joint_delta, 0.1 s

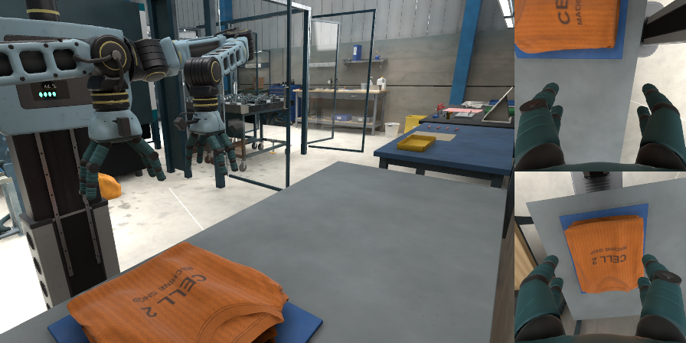R joints 82 25 -84 117 84 -95 8, 353 -20 297, 1 0 -100, 11 99 0, 112, tips 19 -65 131, 19 65 131, -19 65 131, -19 -65 131. L joints 115 66 -124 138 -92 75 -110, 335 213 271, 1 0 -100, -100 0 -1, 112, tips 19 65 131, 19 -65 131, -19 -65 131, -19 65 131. Torso joints 839. Base. Camera 900 -274 486, -61 73 -31, 77 64 -2

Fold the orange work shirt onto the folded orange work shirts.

R510477510465516493441499t500500500i500500500m500500500r500500500 L510519504485517517466500t500500500i500499500m500500500r500501500 B500500500
